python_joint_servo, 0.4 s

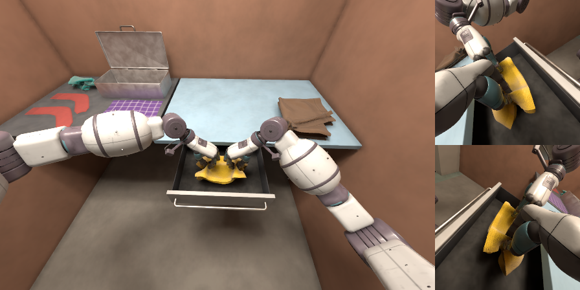R joints 54 33 -34 111 71 -85 -42, 588 -64 828, 1 1 -100, 0 100 1, 3, tips 20 48 152, 25 73 154, 5 71 154. L joints 93 50 -88 111 92 -49 -37, 589 70 827, 0 0 -100, 0 100 0, 0, tips 19 -49 152, 28 -71 155, 4 -70 154. Torso joints 453. Base. Head 3 49. Camera 208 4 1407, 66 3 -75, 5 -100 0
right.servo_j([0.942, 0.568, -0.601, 1.944, 1.246, -1.486, -0.740])
right.gripper.move(0.003)
right.move_thumb(0.020, 0.048, 0.152)
right.move_index(0.025, 0.073, 0.154)
right.move_middle(0.005, 0.071, 0.154)
left.servo_j([1.631, 0.873, -1.535, 1.941, 1.610, -0.863, -0.643])
left.gripper.move(0.000)
left.move_thumb(0.019, -0.049, 0.152)
left.move_index(0.028, -0.071, 0.155)
left.move_middle(0.004, -0.070, 0.154)
torso.move(0.453)
base.move(0.000, 0.000, 0.000)
head.move(0.048, 0.851)

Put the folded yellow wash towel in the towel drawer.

right.servo_j([0.919, 0.568, -0.609, 1.927, 1.229, -1.458, -0.767])
right.gripper.move(0.000)
right.move_thumb(0.026, 0.084, 0.135)
right.move_index(0.029, 0.048, 0.144)
right.move_middle(0.007, 0.058, 0.148)
left.servo_j([1.607, 0.865, -1.545, 1.922, 1.593, -0.841, -0.659])
left.move_thumb(0.026, -0.085, 0.135)
left.move_index(0.029, -0.045, 0.143)
left.move_middle(0.006, -0.058, 0.148)
